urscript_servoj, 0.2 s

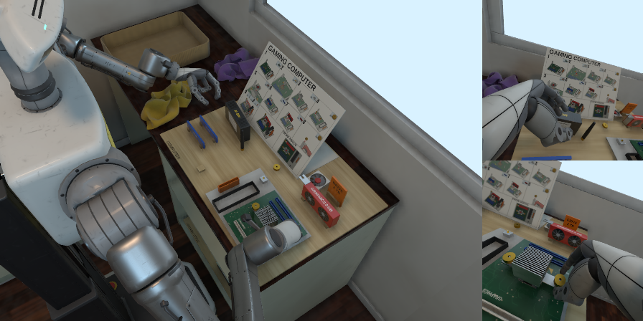R joints 9 56 -60 119 -3 -49 89, 459 -216 66, 0 28 -96, 100 -4 -1, 16, tips 15 28 134, 17 74 135, 6 48 77, -11 43 71. L joints 5 71 -46 110 1 -5 118, 530 300 185, 13 -76 -64, -98 -18 0, 32, tips 15 -26 134, 26 -75 135, 7 -75 136, -11 -44 71. Torso joints 886. Base. Camera 81 -602 1133, 33 51 -79, 84 -53 0
servoj([0.1552, 0.9725, -1.0547, 2.0805, -0.0456, -0.8467, 1.5531]) # right
rq_move(215) # right
set_thumb([0.015, 0.028, 0.134]) # right
set_index([0.017, 0.074, 0.135]) # right
set_middle([0.006, 0.048, 0.077]) # right
set_ring([-0.011, 0.043, 0.071]) # right
servoj([0.0800, 1.2347, -0.7963, 1.9260, 0.0179, -0.0802, 2.0627]) # left
rq_move(176) # left
set_thumb([0.015, -0.026, 0.134]) # left
set_index([0.026, -0.075, 0.135]) # left
set_middle([0.007, -0.075, 0.136]) # left
set_ring([-0.011, -0.044, 0.071]) # left
set_torso([0.886])
set_base([0.000, 0.000, 0.0000])

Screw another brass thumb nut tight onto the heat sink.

servoj([0.1407, 0.9441, -1.0630, 2.0971, -0.0861, -0.8897, 1.5524]) # right
set_thumb([0.014, 0.028, 0.134]) # right
set_index([0.016, 0.073, 0.135]) # right
set_middle([0.007, 0.048, 0.079]) # right
set_ring([-0.011, 0.043, 0.070]) # right
servoj([0.0789, 1.2348, -0.7952, 1.9262, 0.0176, -0.0796, 2.0625]) # left
set_thumb([0.014, -0.025, 0.134]) # left
set_middle([0.007, -0.074, 0.136]) # left
set_base([0.000, 0.000, -0.0002])
